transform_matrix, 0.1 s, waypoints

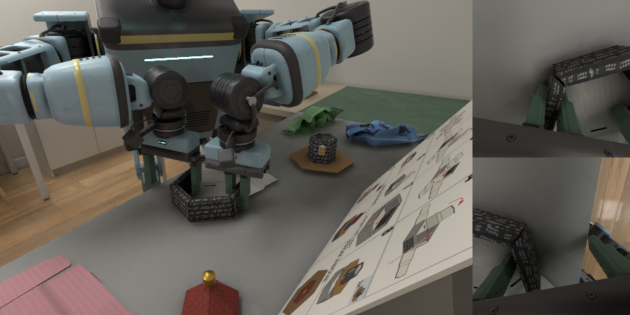R 376 -80 20, -3 -3 -100, -69 -72 4, 100. L 488 25 17, 1 0 -100, -72 -69 0, 15. Base. Camera 919 -150 337, -84 33 -44, 38 93 -1
right matrix: 0.720 -0.693 -0.027 0.376 -0.694 -0.719 -0.033 -0.080 0.003 0.042 -0.999 0.020; gripper: 0.100
left matrix: 0.694 -0.720 0.005 0.488 -0.720 -0.694 0.000 0.025 0.004 -0.004 -1.000 0.017; gripper: 0.015
base: 0.000 0.000 0.000

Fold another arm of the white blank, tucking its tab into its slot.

right matrix: 0.575 -0.817 -0.041 0.365 -0.818 -0.574 -0.025 -0.067 -0.003 0.048 -0.999 0.017
left matrix: 0.536 -0.844 0.005 0.495 -0.844 -0.536 -0.001 0.015 0.004 -0.004 -1.000 0.017; gripper: 0.013
base: -0.001 0.000 0.000
